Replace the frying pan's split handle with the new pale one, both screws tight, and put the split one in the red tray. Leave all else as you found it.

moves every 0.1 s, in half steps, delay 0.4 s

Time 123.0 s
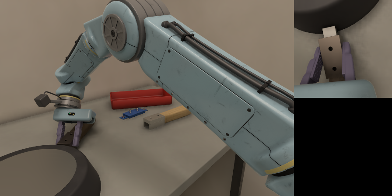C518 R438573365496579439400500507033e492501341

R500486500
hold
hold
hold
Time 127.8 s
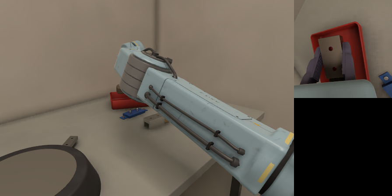C518 R509562457555576534522526406033e495526359

R501512499
hold
hold
hold
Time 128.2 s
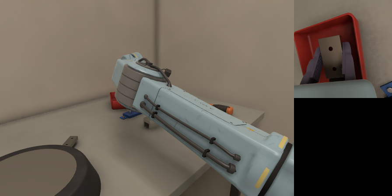C518 R509571457555576535523526406033e492531359

R500500500500500500510
hold
hold
hold
hold
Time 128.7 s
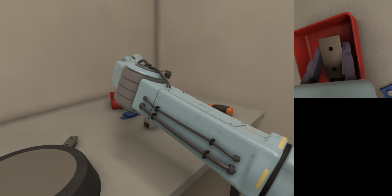C518 R509572457555576534523526406033e492532358

R500500497
R500484497
R500456497
R500440497497496500514
R500440494492492500500
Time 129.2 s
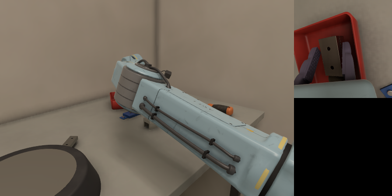C518 R509572457555576535523526406044e492532358

R501456490482482499500
R499478483470470499500e515458495
R496496477460456501500
R496502472453444503500
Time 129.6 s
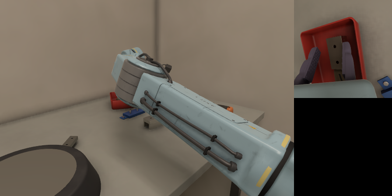C518 R509564457554577535524525406044e493527358

R496502469451436506500
R496500466451430509500
R496498466454428509500
R495498465456426511500
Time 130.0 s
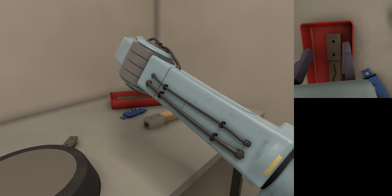C518 R509558453547583529544506411058e496519357

R493500466459424517500
R496498466462424520500
R496498466468424522500
R496498466471420525500
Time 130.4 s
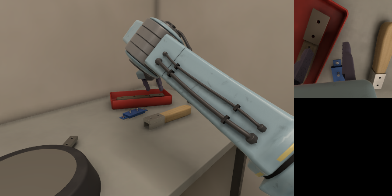C518 R508559446531593517582482446058e500509356

R496498466477420528500
R495496468480422530500
R496496466483422533500
R496496466488422536500
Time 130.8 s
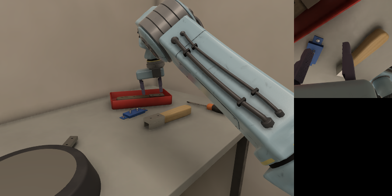C518 R507558439512599503599487504058e508501356

R495496465491422538500
R495494468494424541500
R496496469500426544500
R496496466503426547500
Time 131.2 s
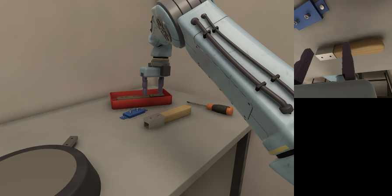C518 R506557432493599489579513559058e516494356

R496494466507428548500
R495494468510430551500
R498494468513434553500
R498494470514440552500
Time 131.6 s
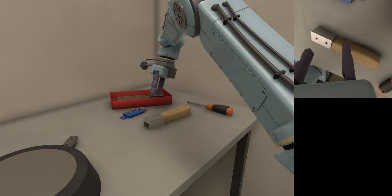C518 R505556424473593476527531591058e524489357

R496496475514450543500
R492502476512462536500
R487518476509476525500
R479540475505488513500
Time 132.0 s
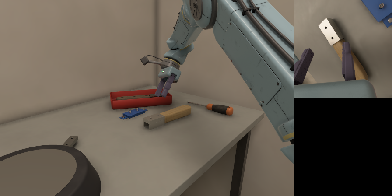C518 R503555417456582464468523592058e532487358

R477540481
R488520492
hold
R500500500
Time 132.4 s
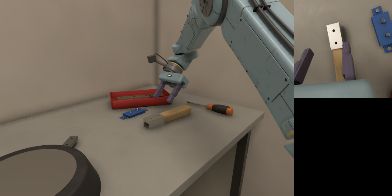C518 R502556412446573457439501579058e536486359

hold
R491508492500500500492
R480520478
R475530471500502500488
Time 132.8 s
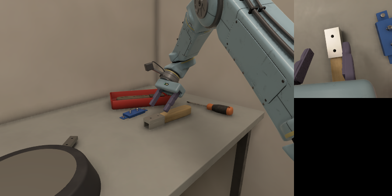C518 R499561409446572456437500578058e534487359

R482534478
R491536489
R497536494
R501528499500500500495
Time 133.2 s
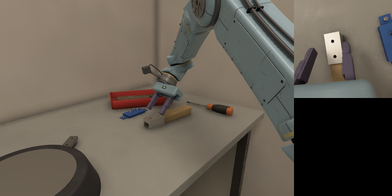C518 R496564406446572456437500578046e532486358

R503514497
R503504497
hold
hold
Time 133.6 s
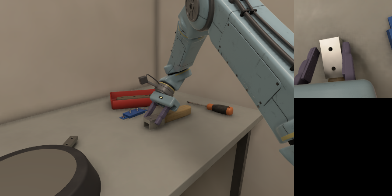C518 R494572403445572457438500578043e529488358

R500500500500500500460
hold
hold
hold
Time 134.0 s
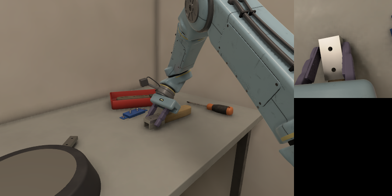C518 R495573403445572457438500578040e529489358

hold
hold
R500470500
R496444499500498500500
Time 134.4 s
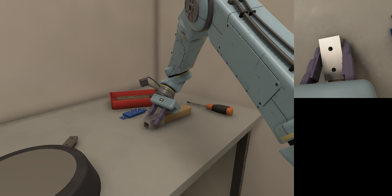C518 R495573403445572457438500578034e529489358

R474444487503488497500
R444460472503476497500
R415480459503464497500
R399492452504456496500
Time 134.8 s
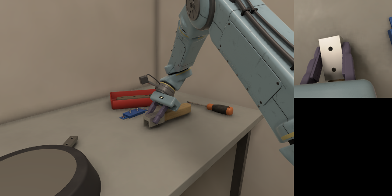C518 R495569403445572457438500578033e530487358

R391500450503452497500
R394500450501452499500
R392500448500452500500
R392500448497454500500
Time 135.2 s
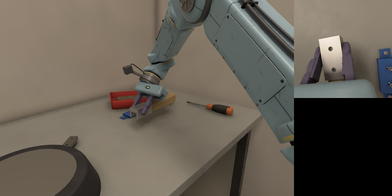C518 R481562397457574448423500564033e525485353

R398500451496456502500
R405502455496460502500
R432514453496472502500
R467524453496488502500
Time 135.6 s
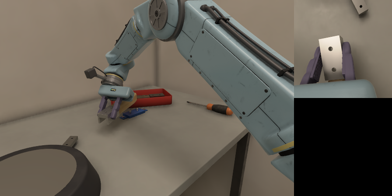C518 R457562385479574437405500532033e511493353

R489518468499496501500
hold
hold
hold
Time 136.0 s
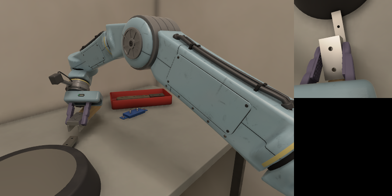C518 R440564375495572431400500508033e498507353

R501500487502500507500
R503502473502500516500
R505500469502500518500
R503502473502500518500
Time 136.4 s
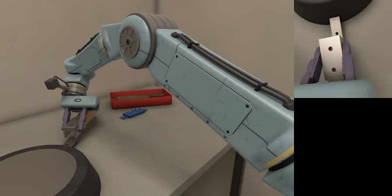C518 R439565372495572431400500507033e497506351

R501506482500498514500
R495510490502498510500
R491508497500500506500
R490504499500500500500
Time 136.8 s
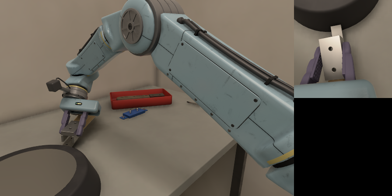C518 R440566367487572431401489507033e498500347

R492504500500500489500
R494506497499500477500
R496508499501500476500
R499510501501500482500
